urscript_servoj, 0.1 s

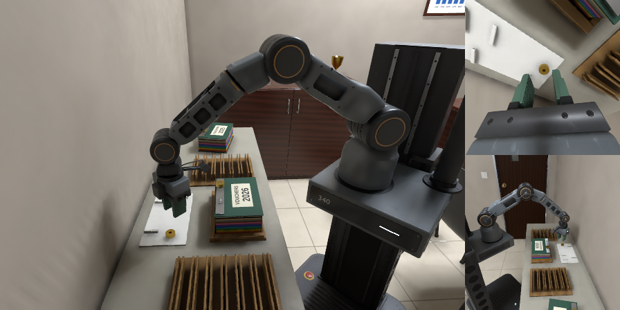R joints 37 51 80 0 49 -38, 493 -326 98, 0 0 -100, -2 100 0, 35. Torso joints 546. Base. Camera 785 213 569, -61 -64 -46, -72 69 -1
servoj([0.6446, 0.8867, 1.4026, -0.0005, 0.8540, -0.6675])
rq_move(160)
set_torso([0.546])
set_base([0.000, 0.000, 0.0000])

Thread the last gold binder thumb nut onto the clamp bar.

servoj([0.6297, 0.9765, 1.3273, -0.0016, 0.8402, -0.8168])
set_base([0.000, 0.000, 0.0003])
